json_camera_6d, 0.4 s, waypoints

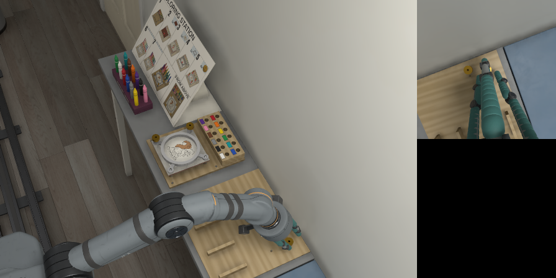R 241 294 1519, 40 42 81, 70 43 -57, 42. Base. Camera 2295, 4 -59 -81
{"arm": {"position": [0.241, 0.294, 1.519], "rotation": [0.593, -0.797, 0.120, 0.699, 0.435, -0.568], "gripper": 0.042}, "base": [0.000, 0.000, 0.000]}

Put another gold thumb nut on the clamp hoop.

{"arm": {"position": [0.253, 0.307, 1.542], "rotation": [0.597, -0.792, 0.125, 0.701, 0.440, -0.562], "gripper": 0.042}, "base": [0.000, 0.000, 0.000]}
